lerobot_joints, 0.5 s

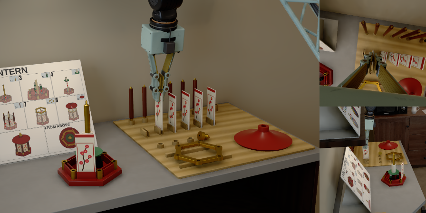R joints -7 42 78 -2 51 8, 974 107 148, 16 0 -99, 0 -100 0, 2. Torso joints 13. Camera -580 852 675, 86 -41 -31, -44 -90 0
{"j1.pos": -6.9, "j2.pos": 41.9, "j3.pos": 77.8, "j4.pos": -1.5, "j5.pos": 51.3, "j6.pos": 7.8, "grip.pos": 1, "t1.pos": 13.2}

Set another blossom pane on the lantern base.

{"j1.pos": -14.0, "j2.pos": 38.5, "j3.pos": 79.2, "j4.pos": -2.4, "j5.pos": 53.3, "j6.pos": 14.8, "grip.pos": 0, "t1.pos": 13.2}
